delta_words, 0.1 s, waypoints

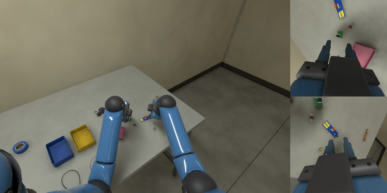R 39 639 591, -22 81 53, 17 -51 84, 29. L -102 634 565, 8 86 51, -17 52 -84, 44. Camera 726, 0 66 75, 100 0 0

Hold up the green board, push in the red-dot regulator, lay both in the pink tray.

R down 8 away 1 tipaway 0 L down 8
